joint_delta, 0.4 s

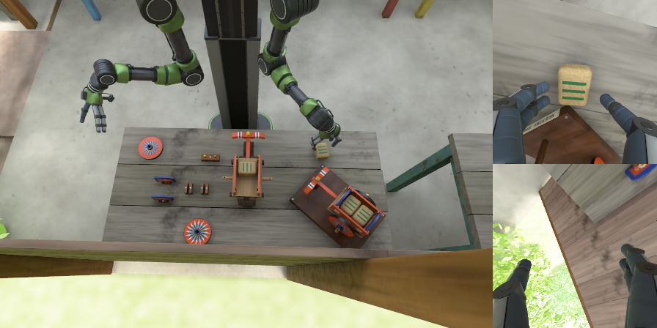R joints 66 -12 132 0 -72 -100, 333 -576 262, 78 -20 -59, 46 83 32, 126, tips 0 -75 146, 12 74 147, -12 74 147. L joints 33 -19 117 -33 -75 -111, 320 437 72, 14 1 -99, -13 99 0, 73, tips 0 46 145, 12 -44 147, -12 -44 147. Torso joints 728. Base. Camera 882 109 1302, -35 -3 -94, -3 100 -2

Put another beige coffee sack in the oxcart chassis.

Rt500500500i500500500m500500500 L494502485494506513501t500500500i500500500m500500500 B500500500
